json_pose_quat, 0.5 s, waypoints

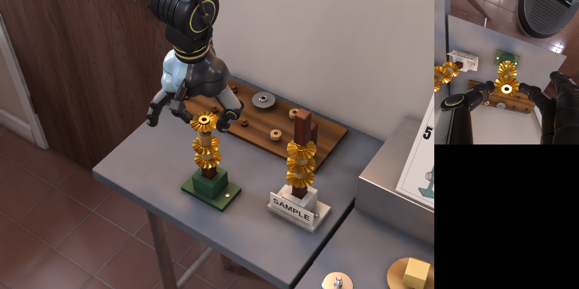R 534 -238 1076, 10 4 -99, -35 94 1, 47, tips 0 -36 176, 30 96 176, 0 34 178, -30 105 172. Camera -74 -903 1952, 48 50 -73, 68 -73 -6
{"arm": {"position": [0.534, -0.238, 1.076], "rotation": [0.052, -0.177, 0.983, 0.012], "gripper": 0.047, "thumb": [0.000, -0.036, 0.176], "index": [0.030, 0.096, 0.176], "middle": [0.000, 0.034, 0.178], "ring": [-0.030, 0.105, 0.172]}}

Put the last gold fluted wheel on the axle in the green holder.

{"arm": {"position": [0.534, -0.238, 1.070], "rotation": [0.052, -0.176, 0.983, 0.012], "gripper": 0.033, "thumb": [0.000, -0.029, 0.174], "index": [0.030, 0.095, 0.176], "middle": [0.000, 0.022, 0.175], "ring": [-0.030, 0.107, 0.171]}}
